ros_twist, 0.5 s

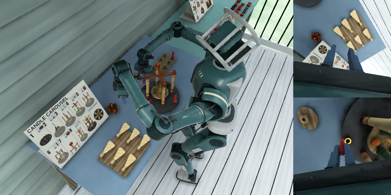R 484 -86 106, 0 0 -100, -99 15 0, 13. L 450 298 352, 0 0 -100, -36 93 0, 32. Base. Camera 120 934 1249, 20 -59 -78, -95 -32 0

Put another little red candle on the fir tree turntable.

right_twist: {linear: {x: -0.027, y: 0.027, z: -0.006}, angular: {x: 0.00, y: 0.00, z: 0.00}}
right_gripper: {position: 0.000}
left_twist: {linear: {x: 0.000, y: 0.000, z: 0.000}, angular: {x: 0.00, y: 0.00, z: 0.00}}
left_gripper: {position: 0.032}
cmd_vel: {linear: {x: 0.000, y: 0.000}, angular: {z: 0.000}}
